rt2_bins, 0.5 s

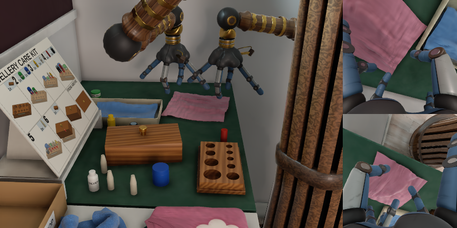R 437 -54 78, 1 0 -100, -51 86 0, 80, tips 0 -49 179, 146 0 157, 0 50 179, -146 0 157. L 593 83 78, 0 0 -100, -50 87 0, 84, tips 0 52 179, 146 0 158, 0 -52 178, -146 0 157. Base. Camera -606 882 652, 75 -49 -44, -55 -83 -1

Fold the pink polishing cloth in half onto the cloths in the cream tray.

0 122 133 127 128 128 128 151 128 128 128 128 128 128 128 128 128 128 128 128 124 132 127 128 127 130 145 128 128 128 128 128 128 128 128 128 128 128 128 128 128 128
